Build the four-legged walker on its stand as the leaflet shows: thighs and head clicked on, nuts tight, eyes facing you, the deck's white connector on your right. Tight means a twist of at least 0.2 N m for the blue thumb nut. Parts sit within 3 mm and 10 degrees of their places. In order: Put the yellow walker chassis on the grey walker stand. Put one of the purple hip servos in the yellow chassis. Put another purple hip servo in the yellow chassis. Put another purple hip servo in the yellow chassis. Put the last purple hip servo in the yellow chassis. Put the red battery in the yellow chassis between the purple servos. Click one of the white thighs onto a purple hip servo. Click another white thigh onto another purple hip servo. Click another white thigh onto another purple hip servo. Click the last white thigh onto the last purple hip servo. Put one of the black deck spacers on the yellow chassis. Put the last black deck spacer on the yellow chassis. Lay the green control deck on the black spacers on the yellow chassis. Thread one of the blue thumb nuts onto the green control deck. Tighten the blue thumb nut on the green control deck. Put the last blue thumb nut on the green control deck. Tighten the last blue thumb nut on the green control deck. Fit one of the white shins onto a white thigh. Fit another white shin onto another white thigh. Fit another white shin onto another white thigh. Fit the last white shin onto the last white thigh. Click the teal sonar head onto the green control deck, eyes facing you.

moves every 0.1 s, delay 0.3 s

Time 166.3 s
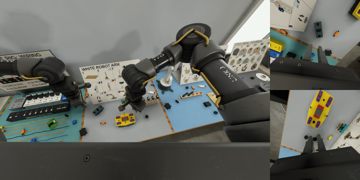C555 R498636307501600500421501561016e548542330 L419634314500600501547500412020e365541300 E500555

R501514500
hold
R500500499
R500500500
hold
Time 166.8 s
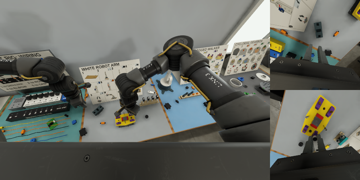C555 R493648306501600500416501554016e541551329 L418634314500600501547500412020e365540300 E500555

hold
hold
R501502499500501500500
R501504499
R501505500500501500500
R501505500
